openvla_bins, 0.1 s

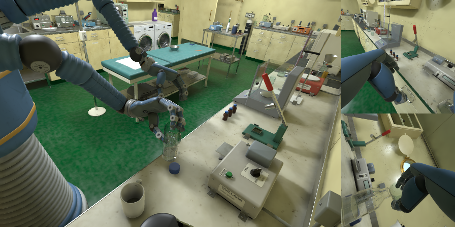R 7 75 748, 45 71 -53, 74 -64 -23, 56, tips 27 33 198, 37 113 200, 7 116 200, -22 107 194. L 18 -86 1019, 23 97 -4, -90 20 -40, 104, tips 26 -9 198, 37 -139 200, 7 -140 200, -22 -141 194. Camera 1541, 6 -83 -56

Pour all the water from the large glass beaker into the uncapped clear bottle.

128 129 126 141 130 129 68 128 128 128 128 128 128 128 128 128 128 128 128 128 128 128 128 128 128 173 128 128 128 128 128 128 128 128 128 128 128 128
